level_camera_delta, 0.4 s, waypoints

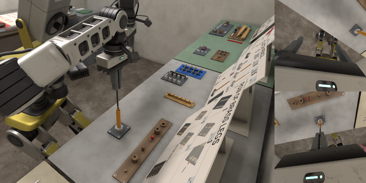R -60 344 503, 0 100 0, -57 0 -82, 4. L -36 343 759, 0 100 0, -28 0 -96, 110. Base. Camera 562, 1 59 81, 100 -2 0

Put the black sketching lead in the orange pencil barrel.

R500508499500500500496 L500500500 B500500500
